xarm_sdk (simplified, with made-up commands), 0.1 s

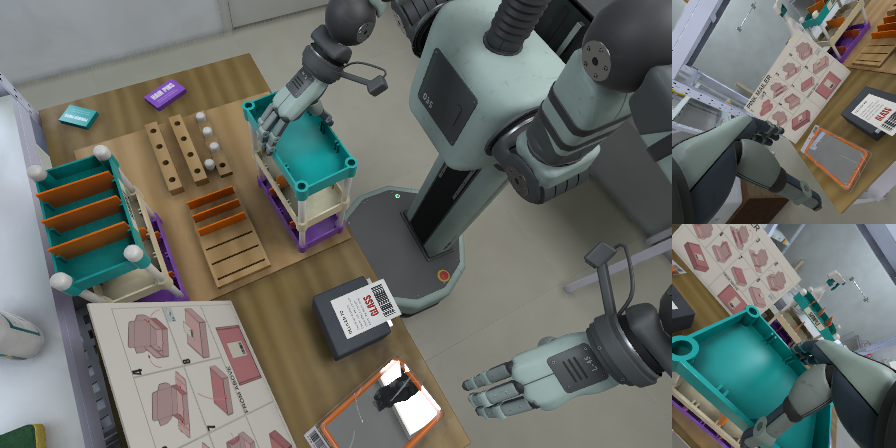R 426 -4 1060, -2 5 -100, 99 14 -1, 81, tips 13 -21 98, 18 98 99, 4 97 102, -11 98 98. L 341 447 1118, 0 0 -100, -100 0 0, 81, tips 13 10 103, 18 -89 104, 3 -89 105, -11 -90 102. Base. Camera 575 385 1576, -24 -37 -90, -91 41 8
right.set_servo_cartesian([425.8, -3.6, 1059.6, -179.4, -2.8, 98.0])
right.set_gripper_position(850)
right.move_thumb(13.3, -20.8, 98.2)
right.move_index(17.9, 98.2, 99.2)
right.move_middle(3.7, 97.4, 101.5)
right.move_ring(-10.7, 97.8, 97.8)
left.set_servo_cartesian([340.9, 447.1, 1117.7, 179.9, -0.1, -90.0])
left.set_gripper_position(850)
left.move_thumb(12.6, 10.3, 103.3)
left.move_index(17.7, -89.0, 104.3)
left.move_middle(3.3, -89.5, 105.3)
left.move_ring(-10.6, -90.1, 102.1)
base.move(0.0, 0.0, 0.0)

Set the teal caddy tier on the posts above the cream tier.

right.set_servo_cartesian([425.3, -3.6, 1050.0, -179.4, -2.8, 98.1])
right.move_thumb(12.2, 7.8, 106.0)
right.move_index(17.7, 80.2, 104.8)
right.move_middle(4.5, 88.1, 103.6)
right.move_ring(-10.6, 94.5, 99.0)
left.set_servo_cartesian([340.8, 447.3, 1117.6, 179.9, 0.0, -90.0])
